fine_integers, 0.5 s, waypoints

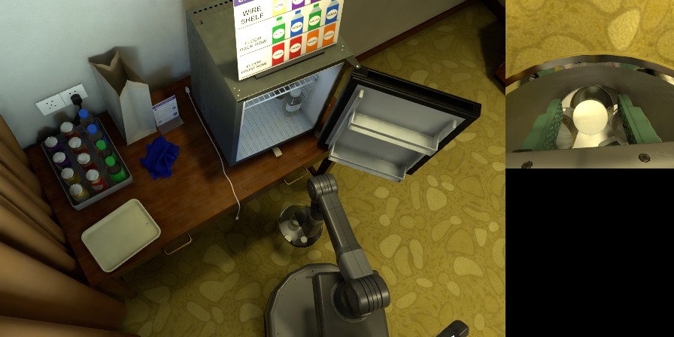R 473 12 214, 4 -37 -93, -99 -11 0, 57. Base. Camera -70 536 2343, 38 -10 -92, -6 -99 9
47259,1221,21435,21245,-19092,4078,5675,0,0,0

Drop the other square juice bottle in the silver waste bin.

47261,1805,39226,20603,-19943,3756,5675,-11,-8,-1
